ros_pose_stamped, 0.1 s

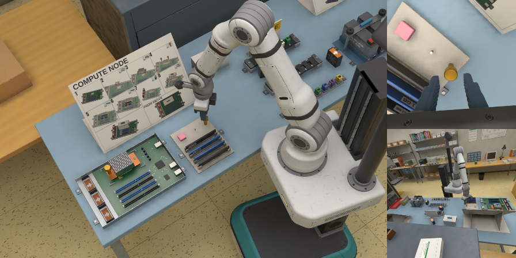R 295 -314 83, 0 0 -100, -51 -86 0, 36. Base. Camera 578 657 1558, -13 -52 -84, -94 33 -6
pose: {position: {x: 0.2953, y: -0.3136, z: 0.0833}, orientation: {x: 0.964, y: -0.267, z: -0.001, w: 0.001}}
gripper: {position: 0.0359}
base: {forward: 0.0000, left: 0.0000, turn_left: 0.000}

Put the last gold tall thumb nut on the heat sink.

pose: {position: {x: 0.2955, y: -0.3138, z: 0.0796}, orientation: {x: 0.964, y: -0.267, z: -0.002, w: 0.002}}
base: {forward: 0.0002, left: 0.0000, turn_left: 0.000}
